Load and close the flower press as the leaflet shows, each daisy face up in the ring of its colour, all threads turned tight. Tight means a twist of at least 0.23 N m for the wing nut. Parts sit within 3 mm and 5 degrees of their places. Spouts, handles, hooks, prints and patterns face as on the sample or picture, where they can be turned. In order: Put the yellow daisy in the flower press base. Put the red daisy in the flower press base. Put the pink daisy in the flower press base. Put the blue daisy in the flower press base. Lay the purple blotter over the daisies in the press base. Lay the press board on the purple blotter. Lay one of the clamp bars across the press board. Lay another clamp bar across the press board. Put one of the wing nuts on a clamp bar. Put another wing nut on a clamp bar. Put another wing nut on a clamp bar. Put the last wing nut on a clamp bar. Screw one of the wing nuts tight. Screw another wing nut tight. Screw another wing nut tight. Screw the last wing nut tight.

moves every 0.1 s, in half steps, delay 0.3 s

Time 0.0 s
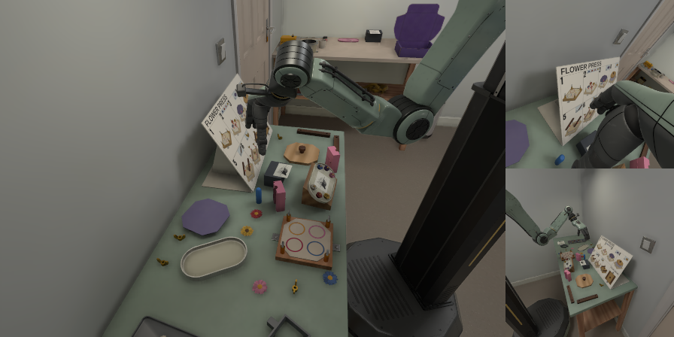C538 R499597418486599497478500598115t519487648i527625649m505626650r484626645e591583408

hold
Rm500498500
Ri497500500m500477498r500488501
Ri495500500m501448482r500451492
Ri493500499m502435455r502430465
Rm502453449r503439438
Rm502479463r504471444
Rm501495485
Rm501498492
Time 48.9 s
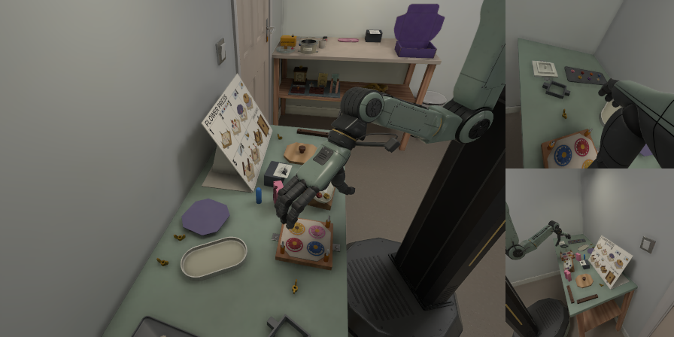C538 R537622370505599489415498448115t519457626i527655626m505655627r484655624e637591419

B507500472
R496502501 B509500462
R497502503 B510500453
B512499446
B513499441
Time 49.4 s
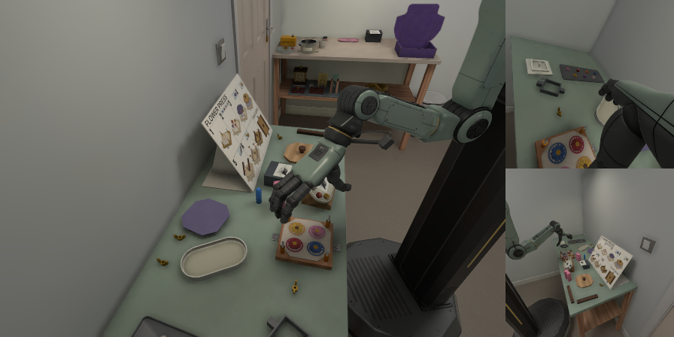C538 R533622376504599489412498453115t519456626i527656626m505656627r483656622e634591420

B514499439
R498500501 B514499439
B514499441
B512499445
B511499451
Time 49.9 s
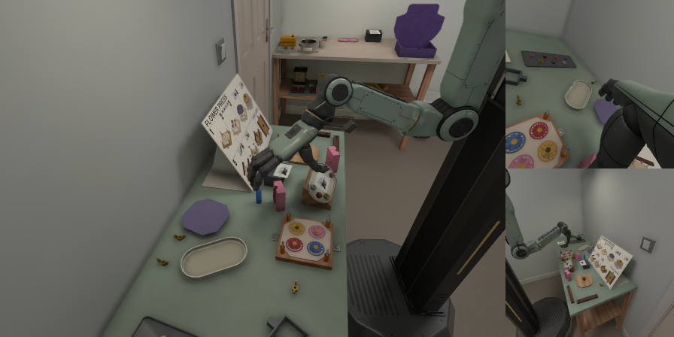C538 R519622402502599488404498473115t519456626i527656626m505656627r483656622e627591423

B509499459
B507500469
R500500497 B505500479
B502500490
hold
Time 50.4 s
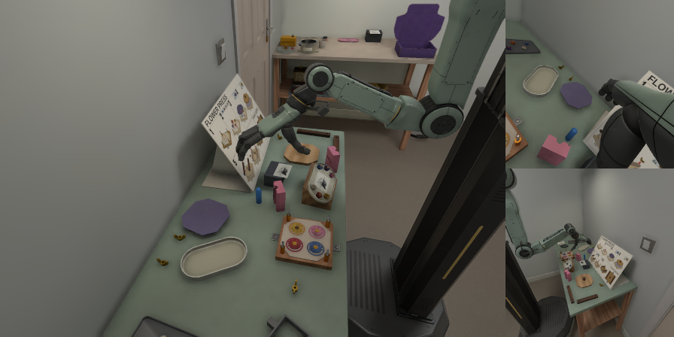C538 R511622427500599487400499491115t519456626i527656626m505656627r483656622e622591426

hold
hold
R500500500
hold
hold
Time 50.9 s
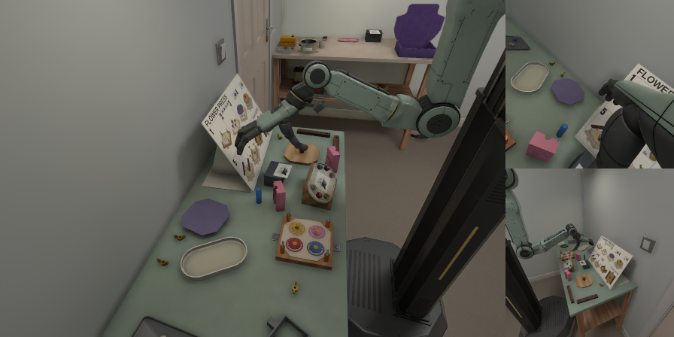C538 R511622430499599488400498494115t519456626i527656626m505656627r483656622e622591427

hold
hold
E512500
E536500
E569500
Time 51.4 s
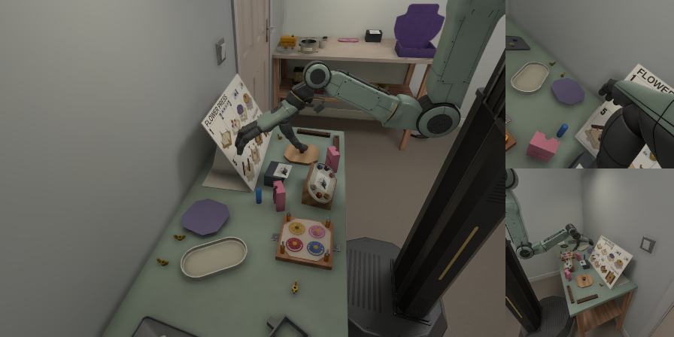C538 R511622430499599488400498494115t519456626i527656626m505656627r483656622e622591427

E601500
E626501
E641501
E645501
E636500
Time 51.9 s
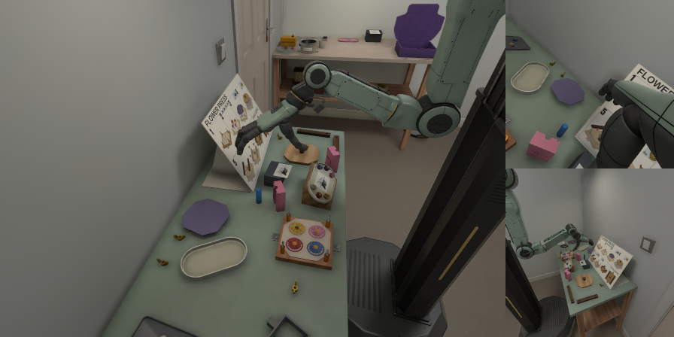C538 R511622430499599488400498494115t519456626i527656626m505656627r483656622e622591427

E615500
E584500
E549500
hold
hold
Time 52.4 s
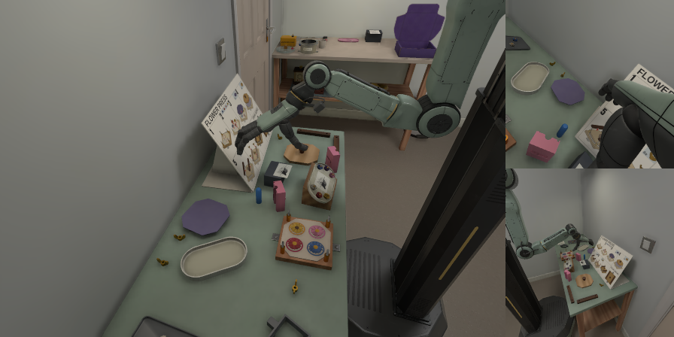C538 R511622430499599488400498494115t519456626i527656626m505656627r483656622e622591427

hold
hold
hold
hold
R485506484502504501500t500502501i500497502m500498502r500498502
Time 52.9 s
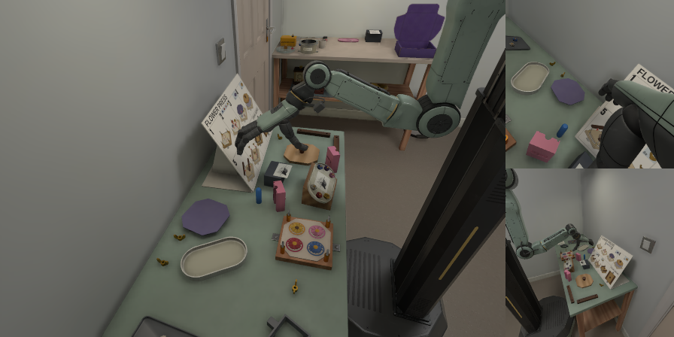C538 R511622430499599488400498494115t519456626i527656626m505656627r483656622e622591427

R467512462502510501500t500506505i500494506m500495506r500495505
R448520443504518499500t500508509i500491509m500491509r500491508
R435524434506524500500t500511510i500489510m500489510r500489510
R424526434506526500500t500511508i500494505m500494505r500490509
R416526439506528500500t500504502i500494504m500495504r500496504
R408526449506530500500i500496503m500496503r500497502
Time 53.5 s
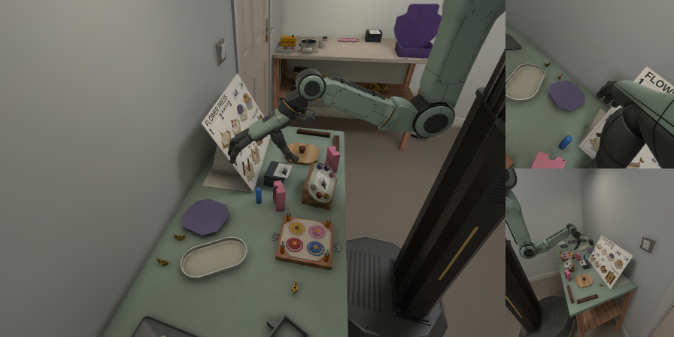C538 R500626419498600491400499507115t519464634i527647635m505647635r484648630e615591428

R404528461506530500500
R403526473506528500500t500500501
R404524484506526500500t500501501
R414522492504522499500
R425520496502516501500t500501500
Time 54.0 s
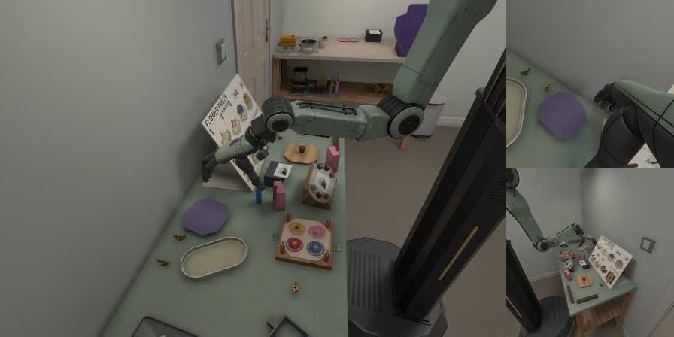C538 R475634407498600498406499534115t519469637i527640640m505641640r484642635e590588422

R451512499502510501500t500499500
Rt500501500i500498500m500499500
R499500502t500502501i500501500m500501500
Ri500501500m500501500
Rt500501500
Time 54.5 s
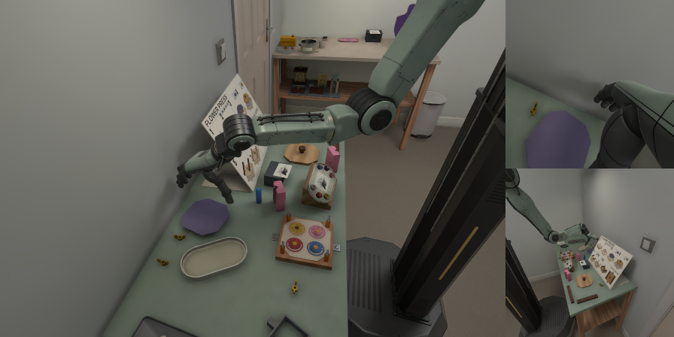C538 R459638405500600501411499546115t520470638i527639640m505640640r484642635e572581417

hold
hold
R499502502
R499500502
hold
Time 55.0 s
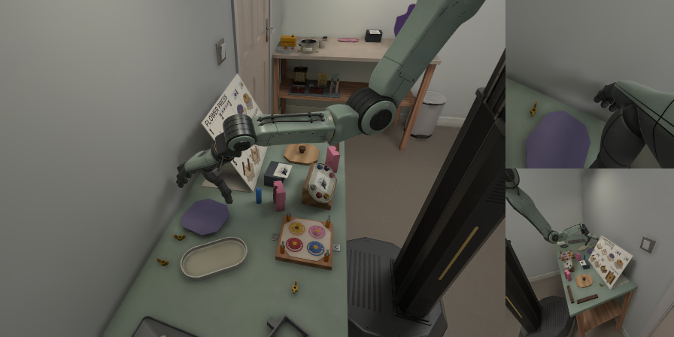C538 R459638406499600501411499546115t520472638i527640640m505641640r484642635e572581417

hold
hold
R495538492
R489574483
R489586483500502500500m500499500
R492582486
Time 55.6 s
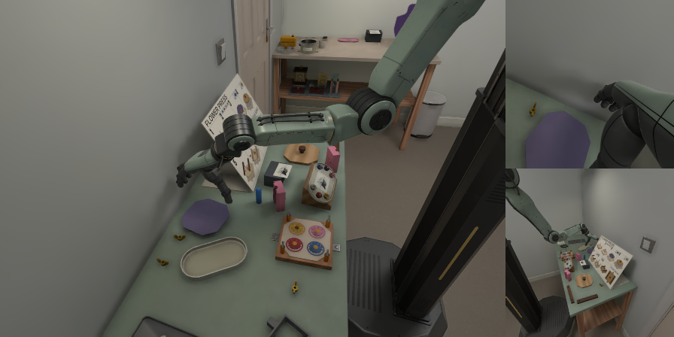C538 R459639406499600501411499546115t520472638i527640640m505641640r484642635e571580417

R495564490
R499540496
R501518498
hold
hold
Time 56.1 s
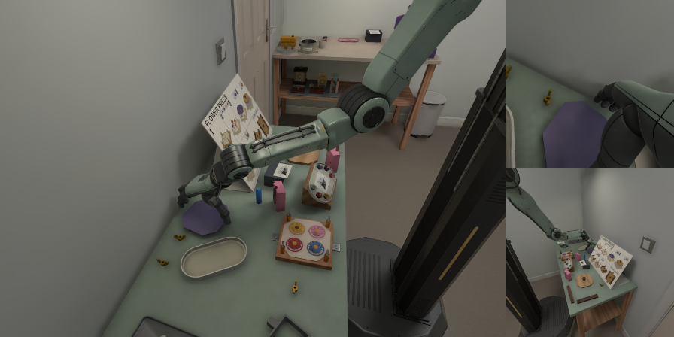C538 R456659402499600501411499546115t520472638i527640640m505640640r484642635e565577414

hold
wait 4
Rt500503502i500495503m500497502r500497502
Rt500507505i500492506m500493505r500494505
Rt500510507i500489507m500490507r500491507
Rt500510506i500494503m500490506r500489507
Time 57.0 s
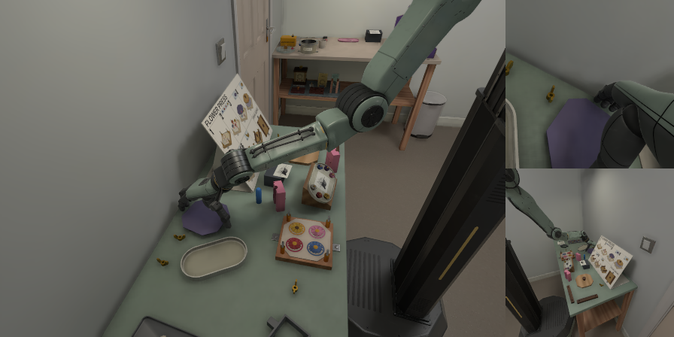C538 R457661402499600501411499546115t520472638i527640640m505640640r484641636e565577414

Rt500506503i500495502m500495503r500494503
Rt500496497i500495502m500500499r500495503
Rt500500498i500494503m500499499r500499500
Rt500504500i500493503
Rt500507502i500496502m500498501r500497501
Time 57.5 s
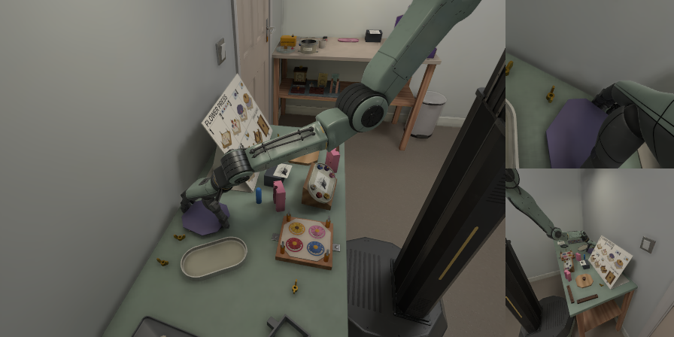C538 R457660402499600501411499546115t520479644i527632646m505631648r484631643e565577414

Rt500508503i500494503m500497502r500499500
Rt499505502
Ri500492503r500498500
Rr500499500
R500490500
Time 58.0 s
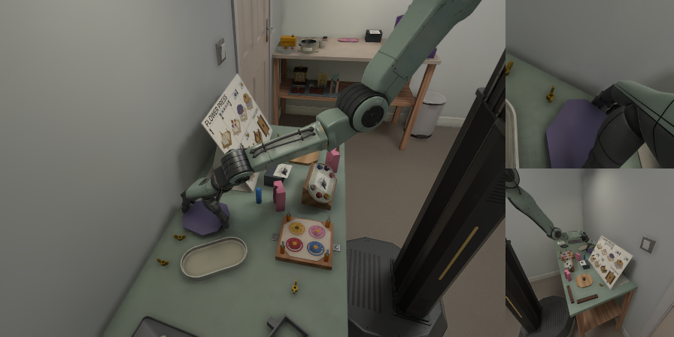C538 R457660402499600501411498546115t520479643i527631647m505630647r484630644e565577414

R503470499
R505446498499498502500
R514428492499498504500
R526424486498498506500
R548438475498496510500
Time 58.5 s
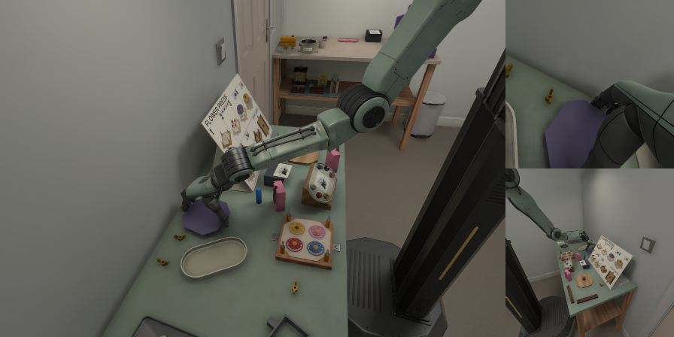C538 R457656402499600501411498546115t520479643i527630647m505630648r484630643e568579415

R571458464497494514500
R587476455496492516500
R596490452496492516500t498506501i500494502m500498500
R602498454497490514500
R604502459497490509500
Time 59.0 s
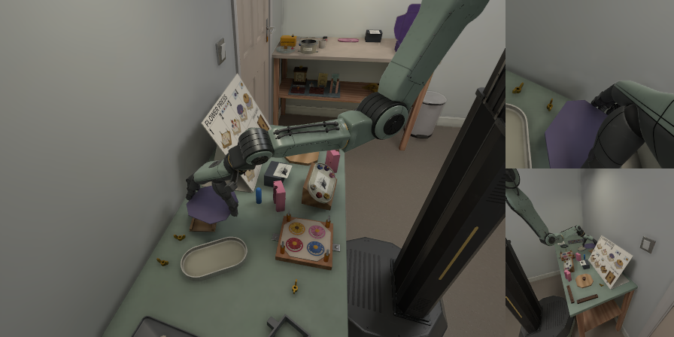C538 R469640395489599498410491543115t520479643i527630647m505630648r484630643e588587418

R605502470497490501500
R607502480499488496500
R609502488502488490500
R608502497505488487500
R607504503506490483500
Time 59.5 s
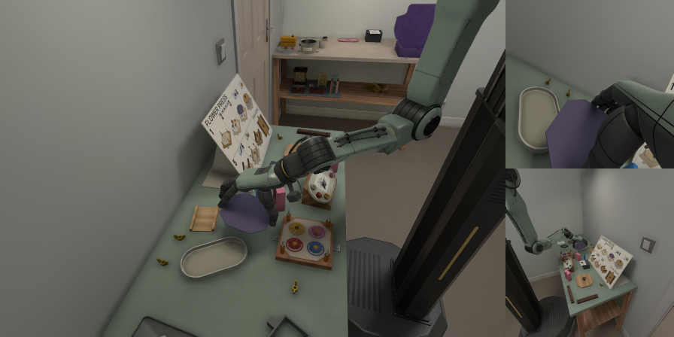C538 R497639384481598495408483535115t520480643i527631647m505631647r484631643e613591427

R605506504507490481500
R589510502506492483500
R568514499504494484500
R541512498502496490500r501497501
R515506499
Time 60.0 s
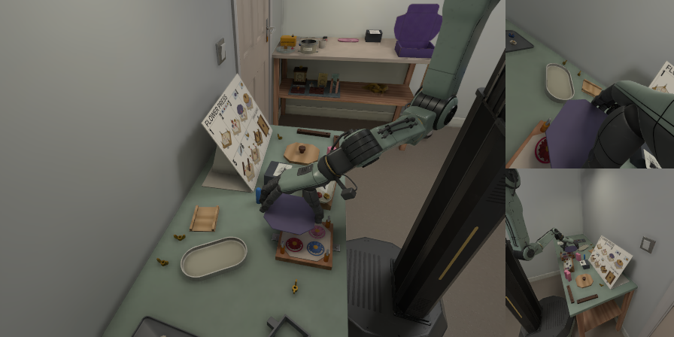C538 R526640384493600499403493525115t520480643i527631647m505631647r484631643e627590438

hold
hold
R496506482
R491514465499500504500
R490522464
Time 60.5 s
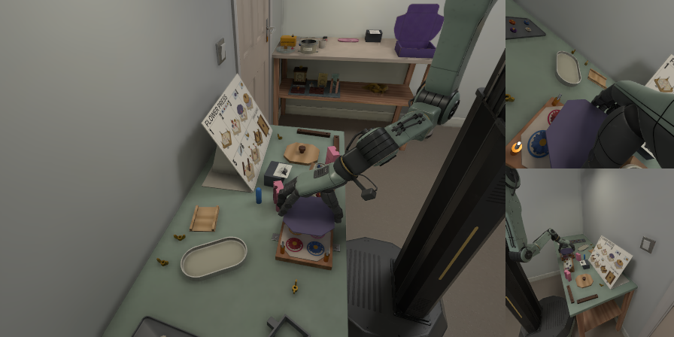C538 R534642384498600500403498523115t520480643i527631647m505631647r484631643e628590440

R494526475497500501500
R496530488497500501500
R501534498
R502536501
R500534500
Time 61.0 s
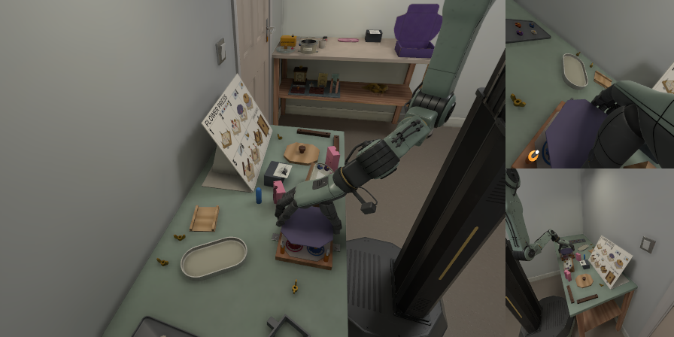C538 R532647377497600499403497523115t520480643i527631647m505631647r484631643e624590437

R500530500
R500524500
hold
R500502500
hold
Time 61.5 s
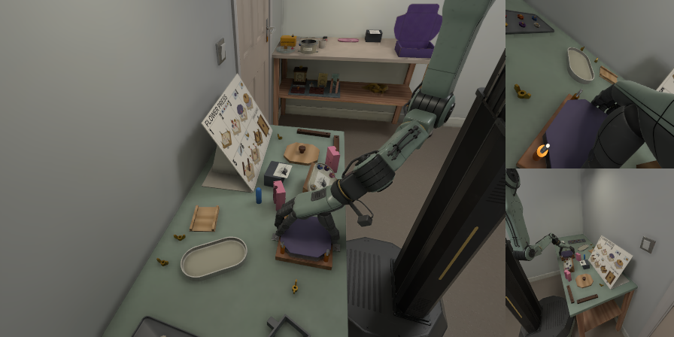C538 R532656377496600499403497523115t520480643i527631647m505631647r484631643e624590437

hold
Rt499504501i500495502r500498501
Rt500501500i500498500m500499500r500499500
Rt500499500i500500499m500501500r500500499
Ri500501499m500501499r500501499
Rt500499499m500501499
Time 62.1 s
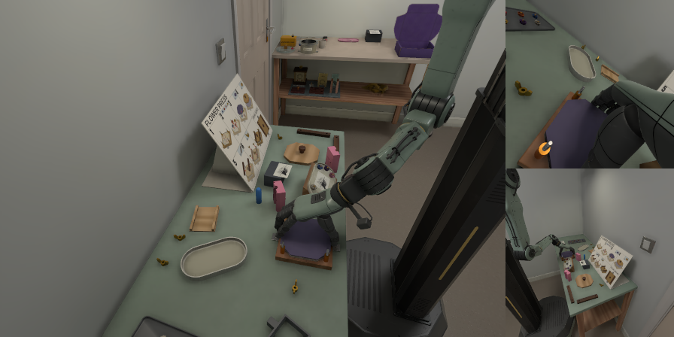C538 R532657377496600499403497523115t520480643i527631647m505631647r484631643e624590437

Rt498499499i500501500m500501499r500502499
Rt500497498i500503498m500503498r500503498
Rt501494496i500506496m500507495r500507495
Rt502495497i500506495m500506496r500506496
Rt497498499i500504497
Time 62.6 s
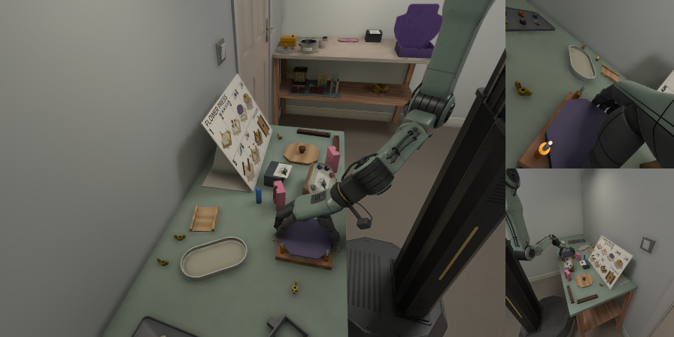C538 R532657377496600499403497523115t519477641i528634645m505633646r484633641e624590437

Rt499500501i500501499
Rt500502501
hold
hold
R500486500
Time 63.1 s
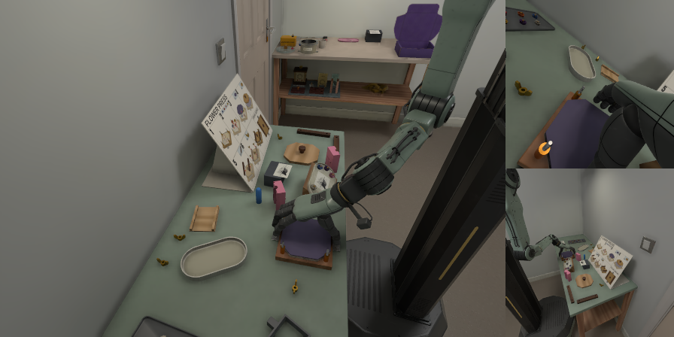C538 R532657377496600499403497523115t519474640i528639641m505639642r484639637e624590437

R500470500
R500460500
R502460501
R500474500
hold
hold
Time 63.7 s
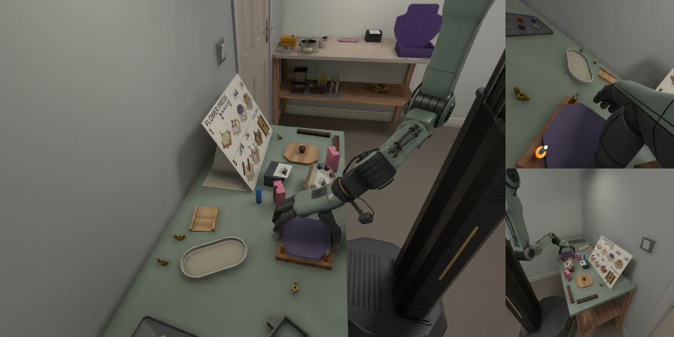C538 R532650377496600498403497523115t520474640i528639641m505639642r484639637e624590438

hold
Ri500499501
Rt500502502i500496503m500498501r500500501
Rt500507505i500491506m500494504r500496503
Rt501510507i500486508m500490507r500491506
Rt502511506m500489507r500491506
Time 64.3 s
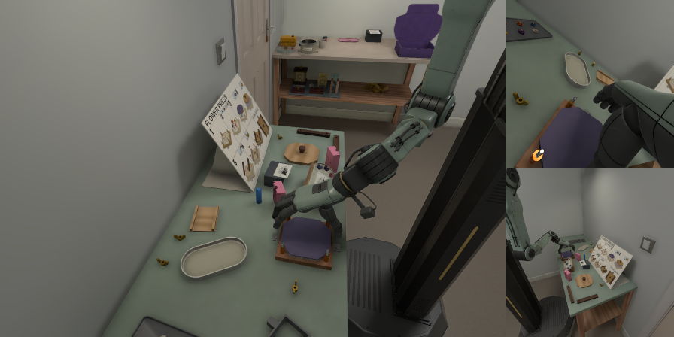C538 R532648377496600499403497523115t520475640i528638642m505639642r484639637e624590437

Rt500507503i500494502m500492504r500491505
hold
Ri500501500
Rt499500500
hold
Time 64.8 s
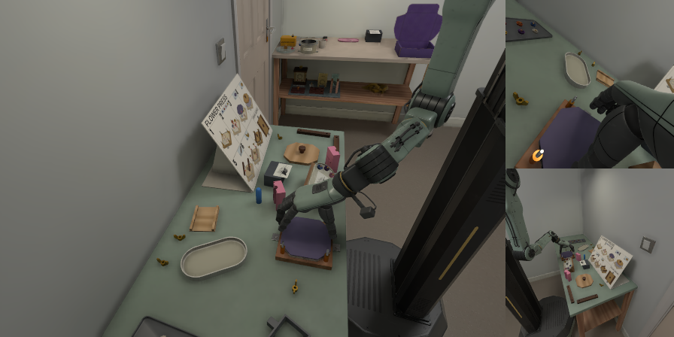C538 R532648377496600499403497523115t520487647i527624649m505626650r484627645e624590437

R500496500t499507501i500495501m500498500r500498500
R500476500t500511501i500492501m500495500r500495500
R501452503500502500500t500513501i500490500m500492500r500491500
R500442517499508502500t500511500i500490500m500490500r500490500
R498444533499516502500t500511500i500490500m500489500r500489500
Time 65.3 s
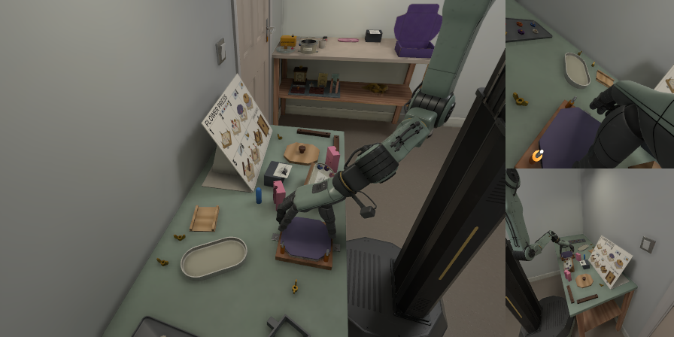C538 R532646377496600499403497523110t520493648i527620650m505624650r484624645e624590437

R496456552498526499500t500511500i500490500m500489500r500489500
R495470566498534499500t500511500i500489500m500489500r500489500
R495482573497536501500t500511500i500489500m500489500r500489500
R496490571497538501500t500511500i500489500m500489500r500489500
R496496569497538501500t500510500i500489500m500489500r500489500
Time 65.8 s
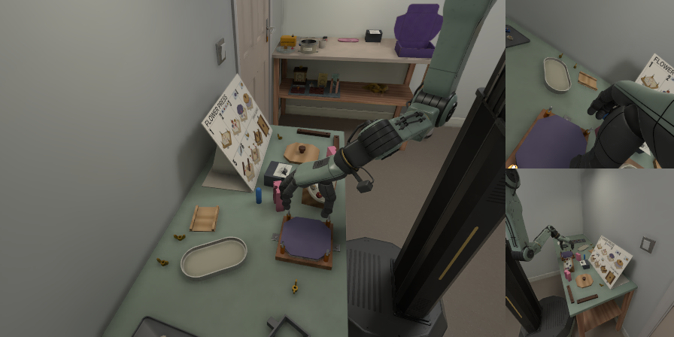C538 R531633388495600498409497541076t520511649i527604650m505607650r484607645e626590438

R495498566499538502500t500509500i500489500m500489500r500489500
R496498564499538502500t500507500i500495500m500489500r500489500
R496500563499538504500t500501500i500495500m500495500r500495500
R499500561499538504500t500502500m500495500r500495500
R502500560499538502500t500500499i500498500m500499500
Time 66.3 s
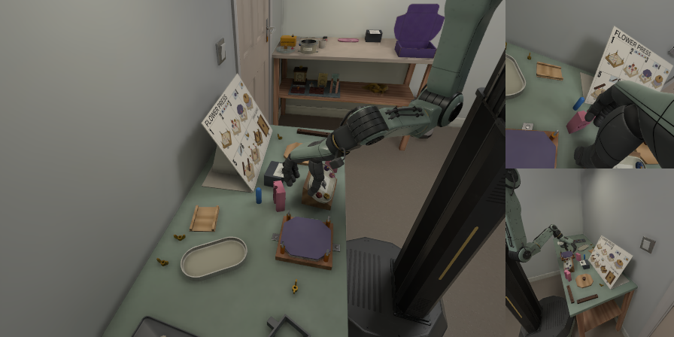C538 R530631406493600496429498570044t520525649i527588650m505590650r484590645e629590438

R502500558499538502500t500505499i500497499m500498499
R503500556501538504500t500501500i500499500m500499500
R505500557501538504500t500501500i500499500
R507500558499536502500t500503500i500497500m500498500
R509500557499536502500t500499500i500500501m499500500
